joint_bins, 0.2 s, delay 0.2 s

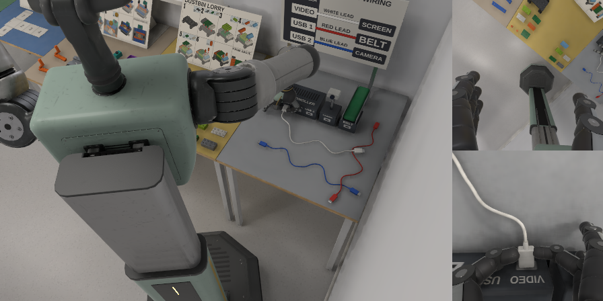R joints 60 42 -101 49 -48 2 39, 555 -443 730, 6 0 -100, 47 88 3, 15, tips 0 -19 128, 23 78 145, 0 14 130, -23 78 145. L joints 151 15 -135 82 -84 60 -135, 530 185 1387, 0 0 -100, 0 -100 0, 126, tips 0 76 145, 23 -74 147, 0 -74 147, -23 -74 147. Torso joints 844. Base. Camera -489 -248 1938, 58 4 -81, -6 -99 -10

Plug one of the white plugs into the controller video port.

128 129 128 131 126 126 130 1 128 128 128 128 128 128 128 128 128 128 128 128 129 129 129 129 128 128 129 255 128 128 128 128 128 128 128 128 128 128 128 128 128 128 128 128
